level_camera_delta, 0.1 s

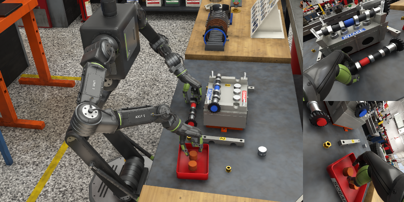R 95 983 1053, 12 95 -28, 96 -3 29, 24, tips 14 19 125, 15 73 126, 7 44 71, -10 40 63, -22 40 56. L 126 1009 1427, -7 93 -35, -97 2 24, 19, tips 15 -23 124, 15 -71 125, 7 -44 74, -10 -40 66, -21 -39 59. Base. Camera 1026, -4 57 82, 100 7 0

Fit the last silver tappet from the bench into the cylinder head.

R530480500499501500499t500500500i500501500m500500502r500500502l500500502 L499500500500500500499t500500500i500500500m500500500r500500499l500500500
